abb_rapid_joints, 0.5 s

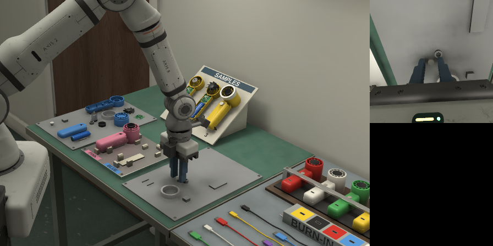R joints 67 48 110 0 22 -18, 255 -459 21, 0 0 -100, -75 -66 0, 25. Torso joints 550. Base. Camera -1230 -451 942, 89 -1 -45, 0 -100 2
MoveAbsJ [67.1,48.2,109.5,0.1,22.2,-18.5], vmax, fine, tool0;
g_MoveTo 25.0;
Set_torso [549.8];
Set_base [0.0,0.0,0.0];

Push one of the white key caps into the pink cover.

MoveAbsJ [67.0,48.3,109.5,0.1,22.0,-18.5], vmax, fine, tool0;
g_MoveTo 0.0;
Set_base [-0.1,0.0,0.0];
